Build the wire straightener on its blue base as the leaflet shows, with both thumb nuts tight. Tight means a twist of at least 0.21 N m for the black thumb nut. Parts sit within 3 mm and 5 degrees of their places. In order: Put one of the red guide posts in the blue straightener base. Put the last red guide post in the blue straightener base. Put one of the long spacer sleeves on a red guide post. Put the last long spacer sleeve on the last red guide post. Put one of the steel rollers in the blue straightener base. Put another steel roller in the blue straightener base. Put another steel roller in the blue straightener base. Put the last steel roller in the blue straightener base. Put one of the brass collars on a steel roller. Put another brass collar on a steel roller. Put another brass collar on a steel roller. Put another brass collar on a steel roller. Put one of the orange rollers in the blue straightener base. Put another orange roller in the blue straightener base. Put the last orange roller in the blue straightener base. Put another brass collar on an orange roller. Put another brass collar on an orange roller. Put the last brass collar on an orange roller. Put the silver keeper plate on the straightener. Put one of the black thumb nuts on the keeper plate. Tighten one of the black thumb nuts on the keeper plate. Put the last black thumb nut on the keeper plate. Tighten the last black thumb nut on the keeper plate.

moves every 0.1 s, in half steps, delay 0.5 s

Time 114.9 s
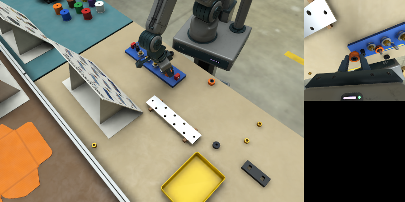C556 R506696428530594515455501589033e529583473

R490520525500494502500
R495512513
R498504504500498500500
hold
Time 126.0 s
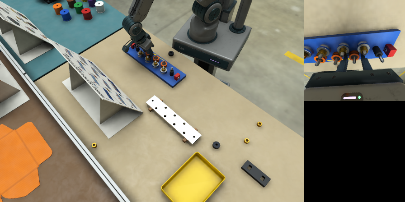C556 R483709472524594524430500571039e518585482

R524486391506448495495
R518492380508440495500
R512496376510438497500
R508498377510438497500
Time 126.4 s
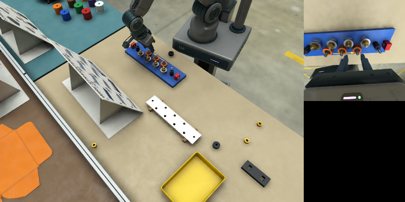C556 R485700468524594526426500567039e524582484

R502502375510440497500e481544426
R496504376510438499500
R490506374512438501500
R486508373512436503500
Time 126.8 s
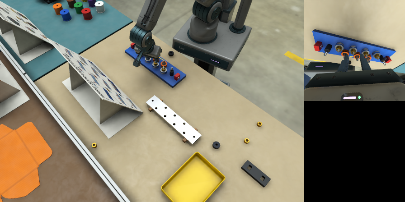C556 R489698444514592537406500535034e525585475

R478510374513436505500
R468510375511434507500
R459512373511434509500
R450514374511434511500
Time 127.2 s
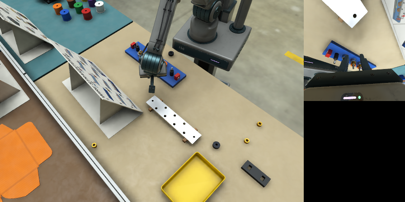C556 R489698418496588547400500490034e521594459

R440514377511432513500
R426514383510432515500
R415516390508432519500
R400518399506432522500
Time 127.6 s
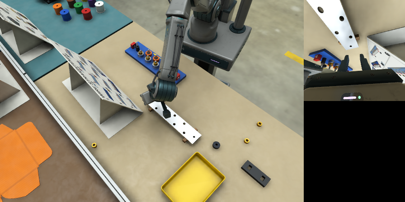C556 R484700391470583547415500447034e522608441

R389516410504432522500
R377516432502436520500
R370516448500440520500
R368518469498448518500
